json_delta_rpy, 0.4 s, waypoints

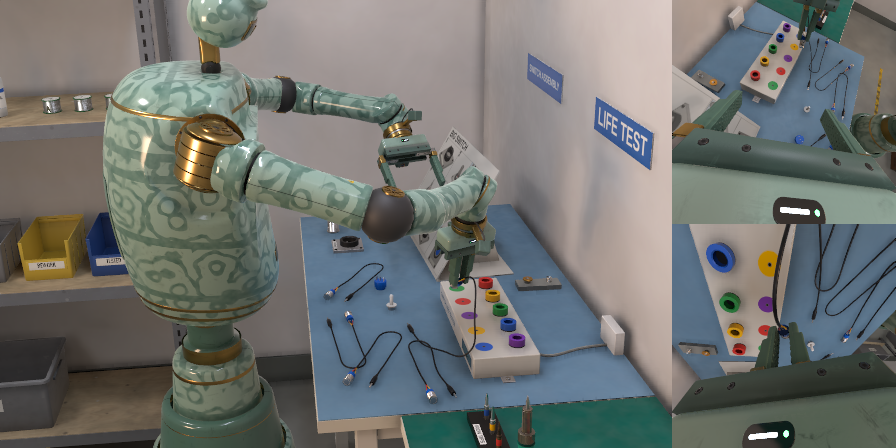R 518 -59 140, -8 22 -97, -93 -37 -1, 15. L 480 238 249, 20 -75 -63, -97 -26 0, 110. Base. Camera 182 -1699 898, 5 93 -35, 100 -7 -4

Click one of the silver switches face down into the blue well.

{"right": {"position": {"x": 21.5, "y": -14.8, "z": 14.5}, "rotation": {"roll": -17.8, "pitch": -6.8, "yaw": 24.8}, "grip": 0.00}, "left": {"position": {"x": -0.2, "y": -0.2, "z": 0.2}}}
